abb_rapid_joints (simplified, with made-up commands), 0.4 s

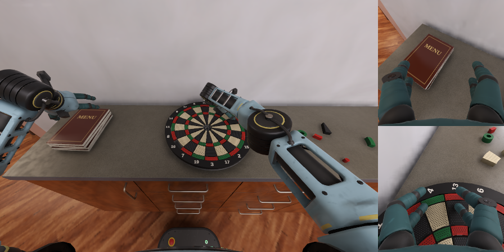R joints 84 -2 -107 26 -123 88 15, 667 -241 64, 21 -70 -69, -95 -30 1, 54, tips 19 -35 131, 19 35 131, -19 36 131, -19 -35 131. L joints 24 62 0 122 -140 98 -41, 508 437 218, 61 35 -71, 50 -87 1, 112, tips 19 66 131, 19 -66 131, -19 -66 131, -19 66 131. Torso joints 743. Base. Head 0 47. Camera 131 3 523, 68 0 -73, 0 -100 0
T_ROB_R: MoveAbsJ [84.0,-1.8,-106.7,25.6,-123.3,88.3,15.2], v10, fine, tool0;
T_ROB_R: g_MoveTo 54.0;
T_ROB_R: Set_thumb [18.6,-35.2,131.1];
T_ROB_R: Set_index [18.6,35.0,131.3];
T_ROB_R: Set_middle [-18.6,35.5,130.5];
T_ROB_R: Set_ring [-18.6,-35.4,131.2];
T_ROB_L: MoveAbsJ [23.9,62.5,-0.4,122.1,-140.5,98.5,-40.7], v10, fine, tool0;
T_ROB_L: g_MoveTo 111.7;
T_ROB_L: Set_thumb [18.6,66.1,131.1];
T_ROB_L: Set_index [18.6,-66.1,131.0];
T_ROB_L: Set_middle [-18.6,-66.1,131.0];
T_ROB_L: Set_ring [-18.6,66.1,131.0];
Set_torso [743.4];
Set_base [0.0,0.0,0.0];
Set_head [0.0,47.0];

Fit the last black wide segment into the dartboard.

T_ROB_R: MoveAbsJ [88.3,11.7,-106.8,53.1,-123.3,95.6,26.5], v300, fine, tool0;
T_ROB_R: g_MoveTo 54.2;
T_ROB_R: Set_thumb [18.6,-35.1,131.5];
T_ROB_R: Set_index [18.6,35.1,130.8];
T_ROB_R: Set_middle [-18.6,36.0,131.1];
T_ROB_R: Set_ring [-18.6,-35.6,131.2];
T_ROB_L: MoveAbsJ [23.6,62.6,0.1,122.3,-140.3,98.5,-40.7], v10, fine, tool0;
Set_base [-0.1,0.0,0.0];
